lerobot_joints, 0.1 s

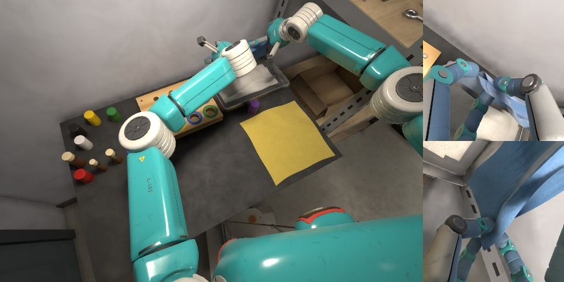R joints 98 9 -99 22 92 -47 26, 759 -67 142, 67 4 -74, 71 24 66, 1, tips 0 -9 120, 101 0 103, 0 6 119, -28 0 124. L joints 74 29 -56 77 -151 77 74, 688 129 139, 76 9 -65, 62 22 75, 0, tips 0 9 121, 30 0 124, 0 -5 119, -98 0 107. Torso joints 398. Base. Camera 157 237 642, 40 -8 -91, -12 -99 4
{"right_j1.pos": 98.4, "right_j2.pos": 9.3, "right_j3.pos": -99.1, "right_j4.pos": 22.2, "right_j5.pos": 92.2, "right_j6.pos": -46.6, "right_j7.pos": 25.7, "right_grip.pos": 1, "right_thumb_x.pos": 0.0, "right_thumb_y.pos": -8.5, "right_thumb_z.pos": 120.4, "right_index_x.pos": 101.5, "right_index_y.pos": 0.0, "right_index_z.pos": 103.2, "right_middle_x.pos": 0.0, "right_middle_y.pos": 5.7, "right_middle_z.pos": 119.4, "right_ring_x.pos": -28.4, "right_ring_y.pos": 0.0, "right_ring_z.pos": 123.6, "left_j1.pos": 74.0, "left_j2.pos": 28.8, "left_j3.pos": -55.9, "left_j4.pos": 76.9, "left_j5.pos": -151.2, "left_j6.pos": 77.2, "left_j7.pos": 74.2, "left_grip.pos": 0, "left_thumb_x.pos": 0.0, "left_thumb_y.pos": 8.8, "left_thumb_z.pos": 120.6, "left_index_x.pos": 30.2, "left_index_y.pos": 0.0, "left_index_z.pos": 123.5, "left_middle_x.pos": 0.0, "left_middle_y.pos": -4.7, "left_middle_z.pos": 118.9, "left_ring_x.pos": -97.6, "left_ring_y.pos": 0.0, "left_ring_z.pos": 106.8, "t1.pos": 398.4, "forward.pos": 0.0, "left.pos": 0.0, "turn_left.pos": 0.0}

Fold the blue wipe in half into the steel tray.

{"right_j1.pos": 96.7, "right_j2.pos": 9.7, "right_j3.pos": -101.1, "right_j4.pos": 23.8, "right_j5.pos": 89.7, "right_j6.pos": -42.2, "right_j7.pos": 29.5, "right_grip.pos": 0, "right_thumb_x.pos": 0.0, "right_thumb_y.pos": -2.1, "right_thumb_z.pos": 116.9, "right_index_x.pos": 100.9, "right_index_y.pos": 0.0, "right_index_z.pos": 104.0, "right_middle_x.pos": 0.0, "right_middle_y.pos": -3.9, "right_middle_z.pos": 113.4, "right_ring_x.pos": -28.0, "right_ring_y.pos": 0.0, "right_ring_z.pos": 123.5, "left_j1.pos": 74.6, "left_j2.pos": 28.1, "left_j3.pos": -59.6, "left_j4.pos": 74.1, "left_j5.pos": -150.7, "left_j6.pos": 73.8, "left_j7.pos": 76.3, "left_grip.pos": 0, "left_thumb_x.pos": 0.0, "left_thumb_y.pos": 2.1, "left_thumb_z.pos": 116.9, "left_index_x.pos": 29.9, "left_index_y.pos": 0.0, "left_index_z.pos": 123.4, "left_middle_x.pos": 0.0, "left_middle_y.pos": 4.2, "left_middle_z.pos": 113.7, "left_ring_x.pos": -97.6, "left_ring_y.pos": 0.0, "left_ring_z.pos": 106.2, "t1.pos": 398.2, "forward.pos": -0.1, "left.pos": 0.0, "turn_left.pos": 0.0}
